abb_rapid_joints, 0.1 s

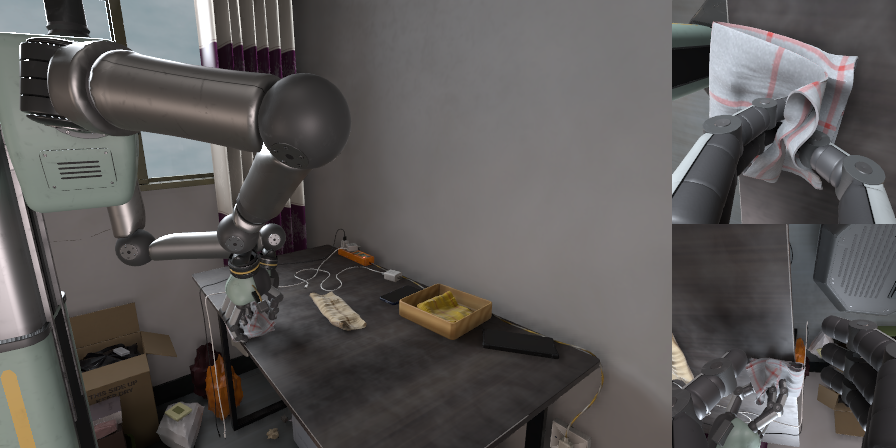R joints 80 50 -123 135 -40 -36 -31, 311 -129 864, 13 29 -95, -98 -10 -17, 59, tips 0 -39 145, 23 37 146, 0 37 147, -23 37 146. L joints -2 -1 -21 97 15 -111 -168, 361 97 761, -29 -2 -96, 95 9 -29, 0, tips 0 11 145, 23 2 146, 0 -7 149, -23 -39 146. Torso joints 816. Base. Camera 151 -872 1255, 43 87 -23, 89 -45 -4
T_ROB_R: MoveAbsJ [79.5,50.3,-123.4,135.1,-40.3,-35.6,-31.4], vmax, fine, tool0;
T_ROB_R: g_MoveTo 58.8;
T_ROB_R: Set_thumb [0.0,-39.1,144.8];
T_ROB_R: Set_index [23.0,37.4,146.2];
T_ROB_R: Set_middle [0.0,37.4,146.6];
T_ROB_R: Set_ring [-23.0,37.5,146.5];
T_ROB_L: MoveAbsJ [-2.0,-1.5,-21.5,96.6,15.1,-111.0,-167.6], vmax, fine, tool0;
T_ROB_L: g_MoveTo 0.0;
T_ROB_L: Set_thumb [0.0,10.9,145.3];
T_ROB_L: Set_index [23.0,2.3,145.7];
T_ROB_L: Set_middle [0.0,-6.5,148.8];
T_ROB_L: Set_ring [-23.0,-38.7,146.5];
Set_torso [816.2];
Set_base [0.0,0.0,0.0];

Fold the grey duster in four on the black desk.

T_ROB_R: MoveAbsJ [79.5,50.3,-123.5,135.1,-40.2,-35.7,-31.4], vmax, fine, tool0;
T_ROB_R: g_MoveTo 59.6;
T_ROB_R: Set_thumb [0.0,-39.6,144.8];
T_ROB_R: Set_index [23.0,37.7,146.3];
T_ROB_R: Set_middle [0.0,37.7,146.6];
T_ROB_R: Set_ring [-23.0,37.8,146.5];
T_ROB_L: MoveAbsJ [-3.2,-1.3,-21.1,97.9,12.6,-108.6,-165.5], vmax, fine, tool0;
T_ROB_L: g_MoveTo 48.6;
T_ROB_L: Set_thumb [0.0,38.9,145.2];
T_ROB_L: Set_index [23.0,-37.7,146.7];
T_ROB_L: Set_middle [0.0,-37.5,146.8];
T_ROB_L: Set_ring [-23.0,-38.3,146.4];
Set_base [-0.2,0.0,0.0];
